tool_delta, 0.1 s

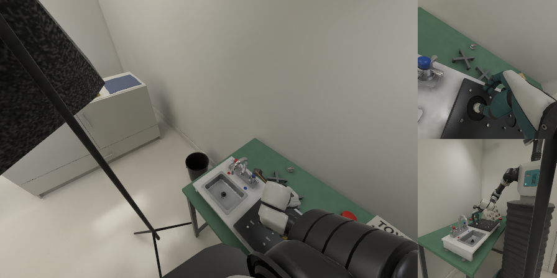R 287 659 300, -1 100 0, 89 0 46, 34, tips 14 22 124, 24 71 126, 7 71 125, -10 40 66, -21 39 60. Base. Head -30 44. Camera 1569, 0 69 72, 100 0 0

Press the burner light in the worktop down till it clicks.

R498500514500499500499t500501500i500500500m500501499r500500500l500500500 B500500500 E501500
